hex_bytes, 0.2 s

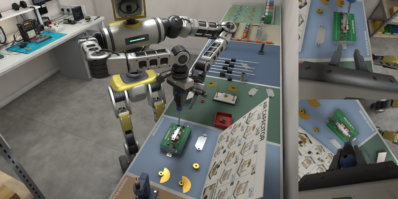R 88 554 711, 0 100 0, -57 0 82, 33. L 134 660 805, -43 71 -56, -79 -1 61, 34. Base. Camera 772, -4 60 80, 100 7 0

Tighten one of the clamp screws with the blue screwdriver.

7FF8108007F27F92C6CAD800800800800800800B1A800800800
